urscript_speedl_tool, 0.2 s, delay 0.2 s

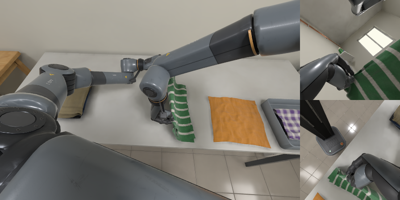R 88 497 224, 75 66 -4, -66 75 4, 0, tips 16 46 120, 24 58 124, 6 58 124, -13 54 121. L 99 497 505, 86 51 -3, -51 86 3, 0, tips 18 -42 121, 24 -58 125, 6 -57 123, -13 -52 121. Base. Head 21 57. Camera 1486, 0 84 54, 100 0 0

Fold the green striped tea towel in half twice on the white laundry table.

speedl(in_tool([-0.002, 0.094, -0.001, -0.02, 0.01, 0.00]), a=5) # right
rq_move(255) # right
set_thumb([0.000, 0.000, 0.000]) # right
set_index([0.000, 0.000, 0.000]) # right
set_middle([0.000, 0.000, 0.000]) # right
set_ring([0.000, 0.000, 0.000]) # right
speedl(in_tool([0.003, 0.090, -0.023, -0.12, 0.00, -0.01]), a=5) # left
rq_move(255) # left
set_thumb([0.000, 0.000, 0.000]) # left
set_index([0.000, 0.000, 0.000]) # left
set_middle([0.000, 0.000, 0.000]) # left
set_ring([0.000, 0.000, 0.000]) # left
set_base([0.000, 0.000, 0.00])
set_head([0.00, 0.00])
